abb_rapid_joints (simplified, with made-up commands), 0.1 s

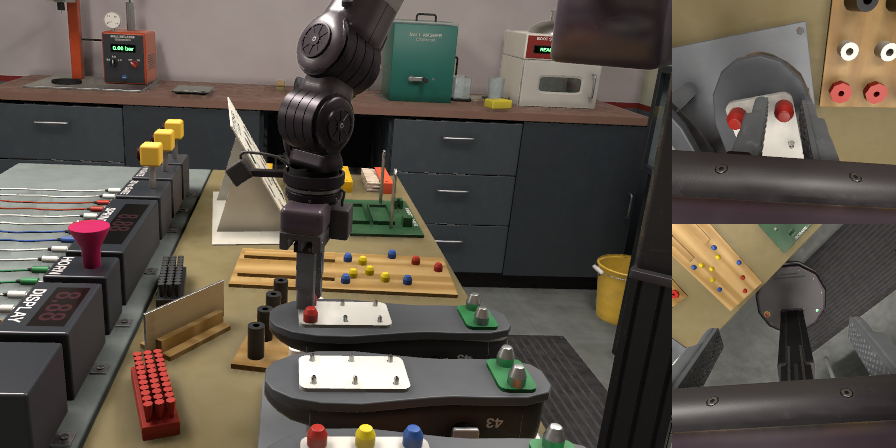R joints 148 12 -101 98 -84 55 174, 376 23 590, 0 0 -100, 0 -100 0, 110. L joints -21 113 -59 86 -9 25 122, 198 685 154, 0 0 -100, 40 -92 0, 27. Torso joints 937. Base. Camera -238 1269 487, 54 -78 -32, -81 -58 5
T_ROB_R: MoveAbsJ [147.7,11.6,-100.7,97.8,-84.1,55.4,174.0], v10, fine, tool0;
T_ROB_R: g_MoveTo 110.0;
T_ROB_L: MoveAbsJ [-20.9,113.3,-58.5,85.7,-8.7,25.3,121.9], v10, fine, tool0;
T_ROB_L: g_MoveTo 27.0;
Set_torso [937.3];
Set_base [0.0,0.0,0.0];

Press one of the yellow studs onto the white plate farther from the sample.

T_ROB_R: MoveAbsJ [147.6,11.5,-100.8,97.7,-84.1,55.5,173.9], v10, fine, tool0;
T_ROB_L: MoveAbsJ [-21.0,113.1,-58.4,85.6,-8.8,25.4,121.8], v10, fine, tool0;
Set_base [0.0,0.1,0.0];
